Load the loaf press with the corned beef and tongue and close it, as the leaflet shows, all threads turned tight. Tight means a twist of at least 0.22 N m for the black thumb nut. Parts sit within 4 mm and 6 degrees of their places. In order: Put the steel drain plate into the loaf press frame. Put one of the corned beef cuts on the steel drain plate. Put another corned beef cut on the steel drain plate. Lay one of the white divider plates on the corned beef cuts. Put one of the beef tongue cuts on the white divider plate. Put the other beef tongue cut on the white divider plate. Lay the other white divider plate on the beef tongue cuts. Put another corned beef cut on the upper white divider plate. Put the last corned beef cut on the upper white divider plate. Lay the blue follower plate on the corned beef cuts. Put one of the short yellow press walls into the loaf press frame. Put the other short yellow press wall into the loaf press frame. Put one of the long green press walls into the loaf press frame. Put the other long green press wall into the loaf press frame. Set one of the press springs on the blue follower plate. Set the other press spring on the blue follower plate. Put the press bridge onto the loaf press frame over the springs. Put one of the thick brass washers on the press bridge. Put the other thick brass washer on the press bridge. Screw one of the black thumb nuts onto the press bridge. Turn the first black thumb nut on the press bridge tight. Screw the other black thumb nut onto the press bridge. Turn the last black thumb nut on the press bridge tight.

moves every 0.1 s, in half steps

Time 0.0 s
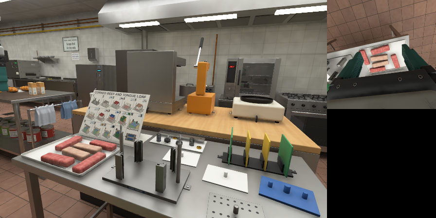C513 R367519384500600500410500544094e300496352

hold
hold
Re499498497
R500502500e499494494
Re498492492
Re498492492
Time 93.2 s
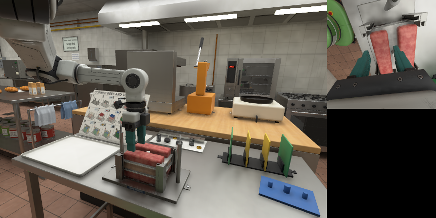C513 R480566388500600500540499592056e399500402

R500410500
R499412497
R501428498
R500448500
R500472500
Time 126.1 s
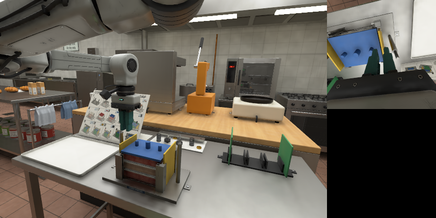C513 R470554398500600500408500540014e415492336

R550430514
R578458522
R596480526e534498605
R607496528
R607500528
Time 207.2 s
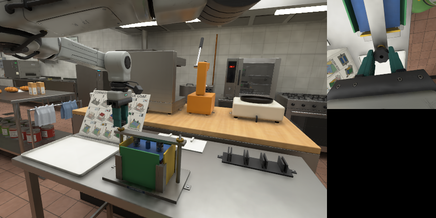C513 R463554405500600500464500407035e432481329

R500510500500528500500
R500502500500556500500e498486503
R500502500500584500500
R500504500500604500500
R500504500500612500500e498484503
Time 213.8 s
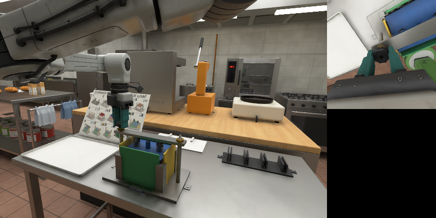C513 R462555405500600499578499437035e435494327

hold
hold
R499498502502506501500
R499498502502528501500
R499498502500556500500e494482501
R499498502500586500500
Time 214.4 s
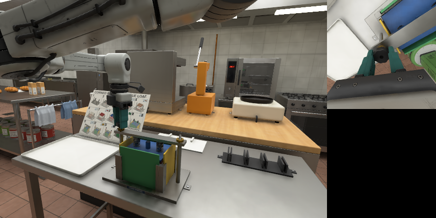C513 R462555405500600499563499423035e435492327

R500498500502606501500e492470502
R500498500502614501500
R500500500500614500500
R500500500500614500500e493472503
R500500500500614500500
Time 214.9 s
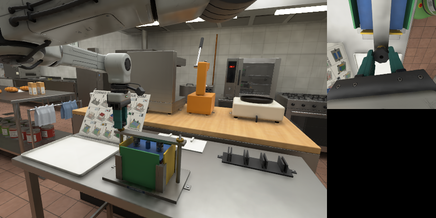C513 R462555405500600500469500405035e433485329

R500500500500614500500
R500500500501614498500e496478502
R498500499501614498500
R498500499500614500500
R498498499500614500500e498482503
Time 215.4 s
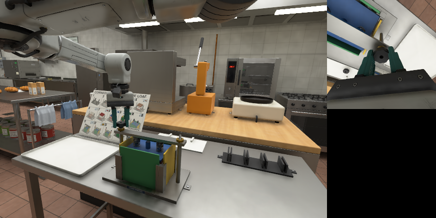C513 R462555405500600500402500479035e432480330

R498498499500614500500
R498498499500614500500
R498498499500614500500e498480503
R498498499500614500500
R498498499500614500500
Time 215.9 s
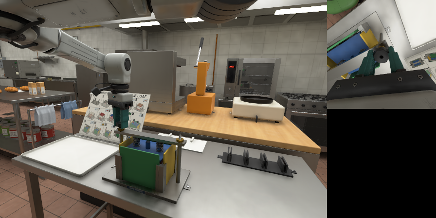C513 R463555405500600500433500574035e432476331

R498498499500614500500e500484504
R498500499500614500500
R498500499500614500500
R497500501500612500500
R497500501500612500500e500486504
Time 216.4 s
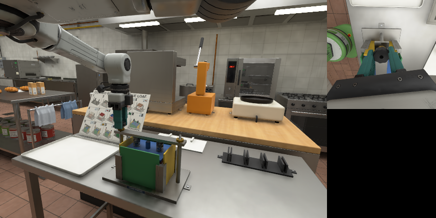C513 R463555405500600500530500595035e432473332

R497500501500614500500
R497500501500614500500
R497498501500612500500e499490502
R497498501500596500500
R497498501500574500500
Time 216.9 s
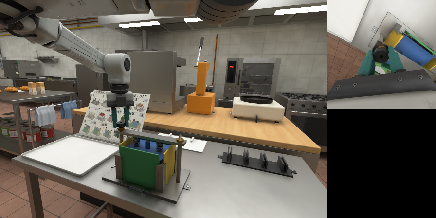C513 R463555405500600500596500527035e432470333

R497498501500542500500
R499498502500516500500
hold
hold
R497498501500498500510
R497498501500498500506
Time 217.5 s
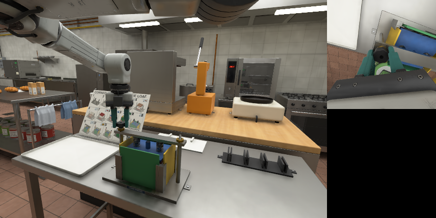C513 R462555405500600500600500508035e432470333

hold
hold
R500500500
R503500499500500500500
R502500501500496500500
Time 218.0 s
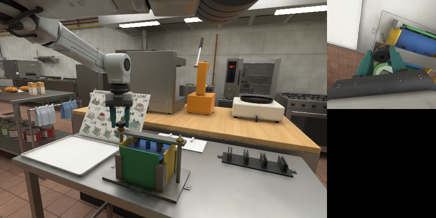C513 R462555405500600500600500509041e432470333

R500500500500472500500e501496503
R500500500500444500500
R500498500500416500500
R500500500500398500500e499506494
R500500500500388500500
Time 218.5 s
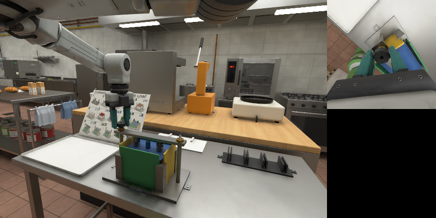C513 R462555405501600500573500569041e432471332

R501498498500386500500
R501498498500386500500e500508496
R500500500499386502500
R500500500499386502500
R500500500500386500500e500514496
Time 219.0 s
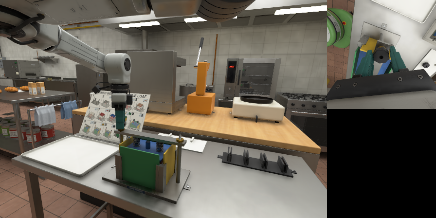C513 R462555405500600500477500597041e432474331

R498500499500386500500
R500500500500388500500e501512498
R500500500500388500500
R500498500500386500500e500510496
R500498500500386500500
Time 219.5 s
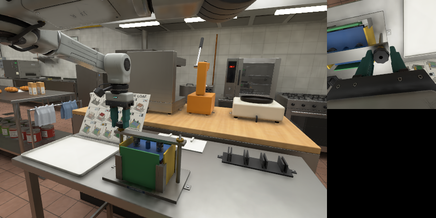C513 R462555405500600500404500529041e432477330

R502500501500386500500
R501500498500386500500e502516497
R501500498500386500500
R500498500500386500500e502516497
R500500500500386500500
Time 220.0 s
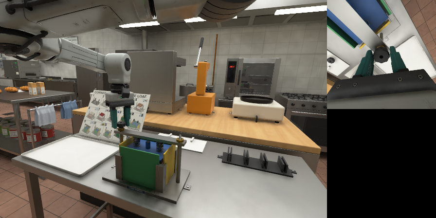C513 R462555405500600500427500432041e433482329

R500500500500386500500e502516497
R500500500500386500500
R500498500500386500500
R501500498500386500500e504524493
R500500500500388500500
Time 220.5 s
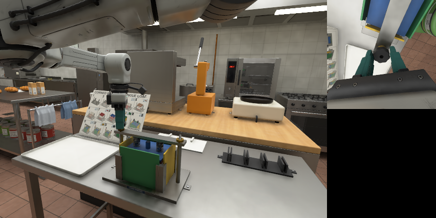C513 R462555405500600500522500402041e434488328

R500500500500390500500
R500500500500406500500e505520496
R501500498500428500500
R500498500500458500500
hold
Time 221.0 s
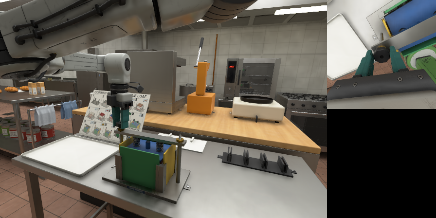C513 R462555405500600500577500436041e435493327

R500500500
R500500500500500500460
hold
hold
hold
hold
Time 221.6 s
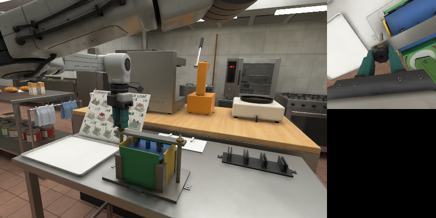C513 R462555405500600499577499436035e435493327

hold
R500500500500506500500
R500500500500528500500
R500500500500554500500
R500500500500582500500e493476503
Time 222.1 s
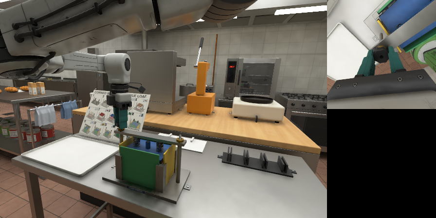C513 R462555405500600499556499417035e435492327

R500500500500602500500
R500500500500612500500e492470505
R500500500500614500500
R500500500500614500500
R500500500500614500500e495474504
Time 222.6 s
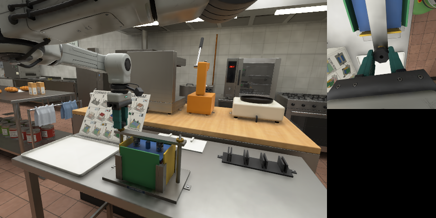C513 R462555405500600500459499409035e433485329

R500500500500614500500
R498500499501614498500
R498500499501614498500e498482503
R498500499500614500500
R498500499500614500500e498482503
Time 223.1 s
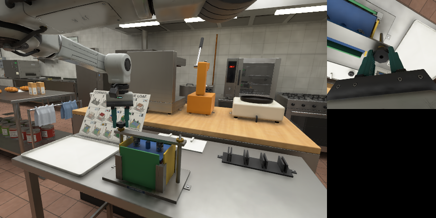C513 R462555405500600500401500490035e432480330

R498500499500614500500
R498500499500614500500e498482503
R498500499501614498500
R498500499501614498500e499486502
R498500499500614500500
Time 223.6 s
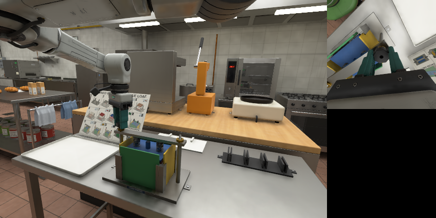C513 R463555405500600500441500581035e432476331

R498500499500614500500e500486507
R498500499500612500500
R498500499500614500500e500488504
R498500499500614500500
R497500501500614500500e500488504
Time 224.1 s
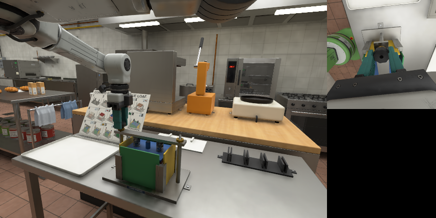C513 R463555405501600500540500592035e432473332

R497500501500614500500
R497500501500614500500e499488502
R497500501500610500500
R497500501500594500500
R497500501502572501500e501494503
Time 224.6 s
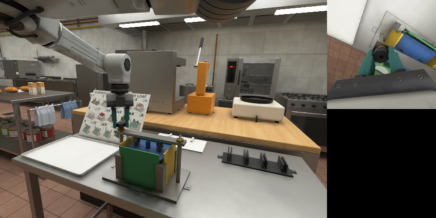C513 R462555405500600499598500521035e432470333

R497500501502540501500
R499500502500514500500
hold
R499500502500500500500
hold
R497500501500500500510
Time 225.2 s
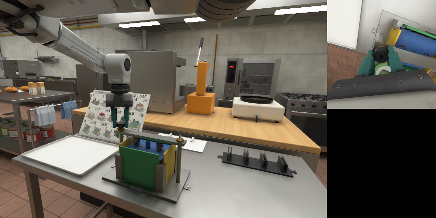C513 R462555405500600499600500509035e432470333

R497500501500498500506
hold
hold
hold
hold
R503498499500496500500
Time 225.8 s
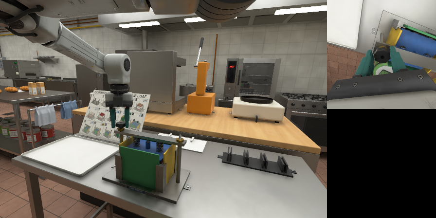C513 R462555405500600499600500510041e432470333

R502498501500474500500
R500500500500444500500
R500500500500416500500e499502497
R500500500500398500500
R500500500500388500500
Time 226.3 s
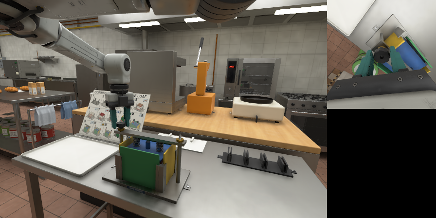C513 R462555405501600499579500562041e432471333

R500500500500386500500e500510496
R501498498499386502500
R500500500499386502500
R500500500500386500500e499508494
R500500500500386500500
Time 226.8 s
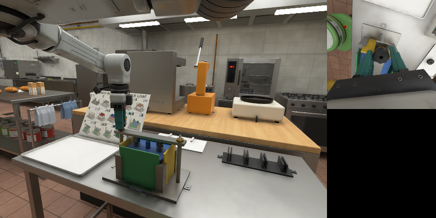C513 R462555405501600500486500599041e432474331

R501498498500386500500
R500498500500386500500e500510496
R500500500500386500500
R500500500499388502500
R501500498500388500500e502516497
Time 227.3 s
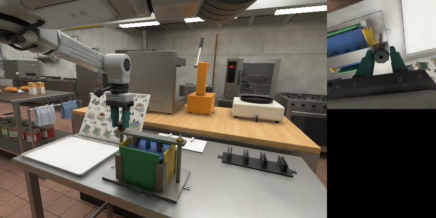C513 R462555405500600500408500538041e432477330

R500500500500386500500
R500500500500386500500e502516497
R500500500498386499500
R500500500500386500500e502516497
R500500500500386500500
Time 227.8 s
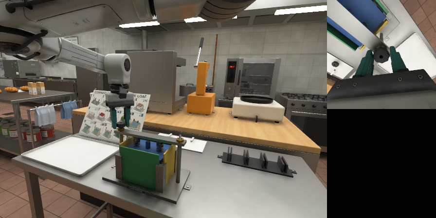C513 R462555405500600500421500439041e433482329

R501498498500386500500
R501498498500386500500e503520495
R500500500500386500500
R500500500500386500500e504518498
R500500500500386500500
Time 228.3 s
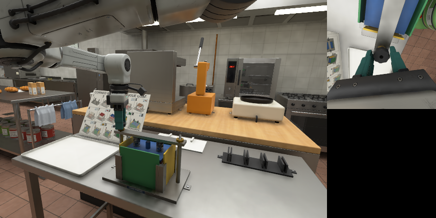C513 R462555405500600500513500401041e434487328

R500500500500390500500
R500500500500406500500e506520499
R500498500500428500500
R500498500500458500500
hold
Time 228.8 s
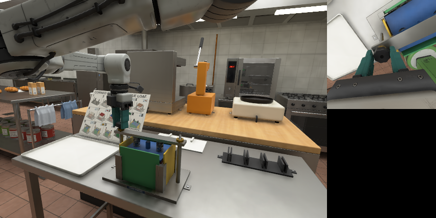C513 R462555405500600500577500436041e435492327

hold
R500500500500502500460
hold
hold
R501500498
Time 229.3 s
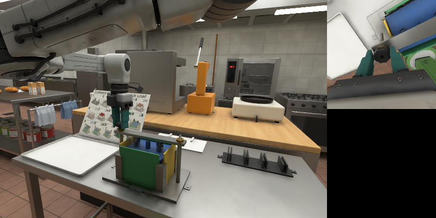C513 R462555405500600500577500436039e435493327

hold
hold
R500500500500504500500
R500500500500526500500
R500500500500556500500
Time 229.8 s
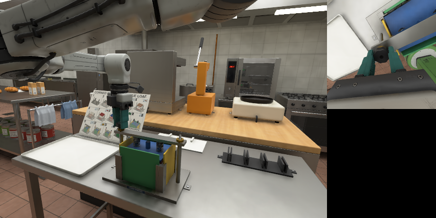C513 R462555405500600500572499430035e435492327

R498500499500584500500e493476503
R498500499502604501500
R498500499502612501500
R500500500500614500500e494472506
R500500500500614500500
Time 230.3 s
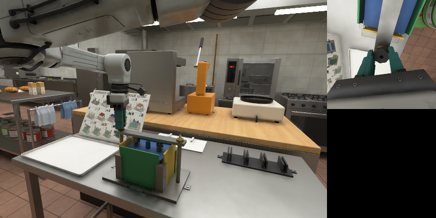C513 R462555405500600500489500401035e433486328

R500500500502614501500
R498500499502614501500e496478502
R498500499500614500500
R498500499500612500500e497476505
R498500499500612500500
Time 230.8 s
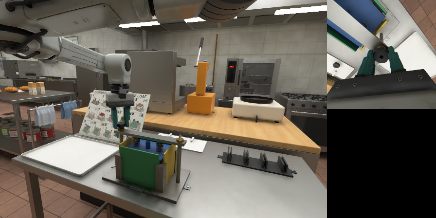C513 R462555405500600500409500459035e432480330

R498500499500614500500
R498500499500614500500e498482503
R498500499500614500500
R498500499500614500500
R498500499500614500500e500486504
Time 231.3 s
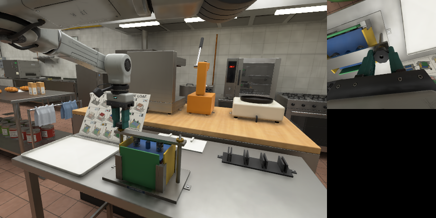C513 R463555405500600500419500558035e432476331

R498500499500614500500
R498500499500614500500
R498500499500614500500e500486504
R498500499500614500500
R498500499500614500500
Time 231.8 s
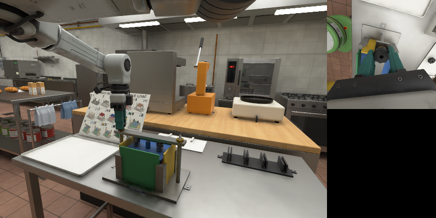C513 R463556405500600500510500600035e432473332

R498500499500614500500e500486504
R497500501500614500500
R497500501500614500500
R497500501500610500500
R497500501500594500500e502490508
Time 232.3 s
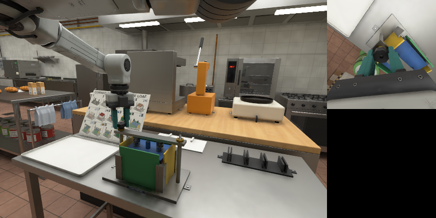C513 R463556405501600500591500542035e432471333

R497500501500574500500
R497500501500542500500
hold
hold
hold
R497500501500500500510
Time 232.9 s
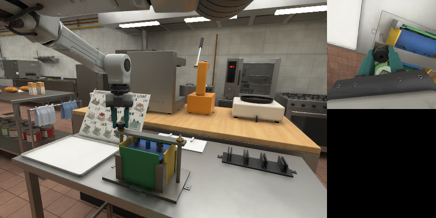C513 R462556405500600500600500509035e432469333

R497500501500500500506
hold
hold
R500500500
hold
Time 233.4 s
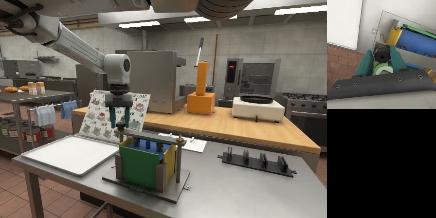C513 R462556405500600500600500509041e432469333

R502498501500484500500
R500498500500458500500
R500500500500430500500
R501500498500406500500e499504497
R501500498500392500500
